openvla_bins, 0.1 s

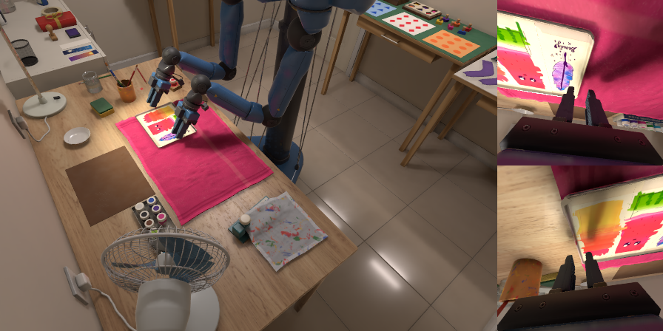R -429 -280 1327, -49 77 40, 59 64 -50, 23. L -289 -131 1212, -49 78 40, 60 63 -50, 24. Base. Camera 1656, 5 -64 -76

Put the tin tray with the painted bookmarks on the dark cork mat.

128 128 128 128 128 128 61 128 128 128 128 128 128 65 128 128 128
